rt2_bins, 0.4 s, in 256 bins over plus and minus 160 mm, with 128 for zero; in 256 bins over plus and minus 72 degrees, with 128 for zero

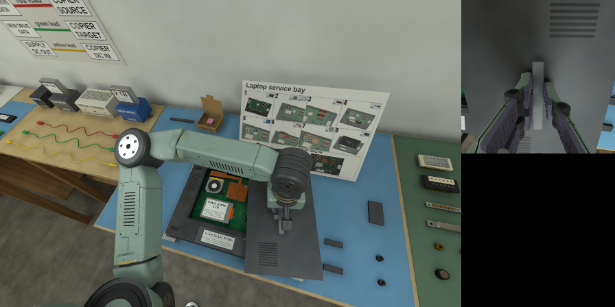R 546 -244 954, 0 0 -100, 19 -98 0, 13. Base. Camera 342 -226 1562, 50 25 -83, 28 -95 -12

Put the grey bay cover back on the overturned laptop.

0 133 167 122 128 128 180 255 128 128 128
